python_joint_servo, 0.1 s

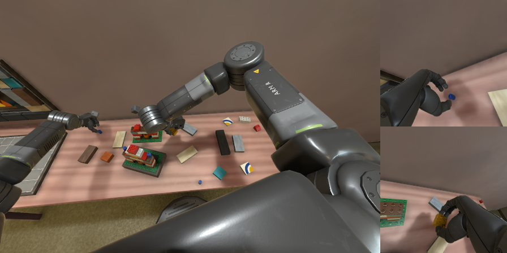R joints 91 13 -115 103 -117 95 -35, 428 -73 136, -1 1 -100, 64 -77 -1, 26, tips 16 26 124, 24 67 125, 7 67 125, -10 43 56, -22 41 51. L joints 60 35 -72 54 53 -41 30, 646 315 50, 0 -1 -100, -100 -4 0, 29, tips 15 -25 124, 24 -69 126, 6 -69 125, -10 -41 66, -22 -39 60. Torso joints 380. Base. Head -20 54. Camera 63 -23 663, 55 -20 -81, -34 -94 0
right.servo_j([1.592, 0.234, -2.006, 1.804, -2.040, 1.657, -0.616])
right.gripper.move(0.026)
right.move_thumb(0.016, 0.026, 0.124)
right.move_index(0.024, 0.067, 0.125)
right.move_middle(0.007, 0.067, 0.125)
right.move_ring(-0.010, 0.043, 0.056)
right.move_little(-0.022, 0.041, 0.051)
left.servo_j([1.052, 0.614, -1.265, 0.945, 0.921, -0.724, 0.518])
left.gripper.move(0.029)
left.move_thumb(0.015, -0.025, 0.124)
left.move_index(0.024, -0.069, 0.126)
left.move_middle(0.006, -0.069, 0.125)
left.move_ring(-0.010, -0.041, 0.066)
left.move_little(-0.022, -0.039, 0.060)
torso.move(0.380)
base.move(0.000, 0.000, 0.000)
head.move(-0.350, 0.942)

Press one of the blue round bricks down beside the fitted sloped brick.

right.servo_j([1.582, 0.159, -1.981, 1.690, -2.095, 1.581, -0.804])
right.gripper.move(0.012)
right.move_thumb(0.018, 0.046, 0.118)
right.move_index(0.023, 0.056, 0.122)
right.move_middle(0.006, 0.058, 0.121)
right.move_ring(-0.011, 0.043, 0.055)
left.servo_j([1.061, 0.611, -1.294, 0.933, 0.932, -0.707, 0.526])
left.move_index(0.024, -0.069, 0.125)
left.move_ring(-0.010, -0.040, 0.066)
left.move_little(-0.021, -0.039, 0.059)
torso.move(0.382)
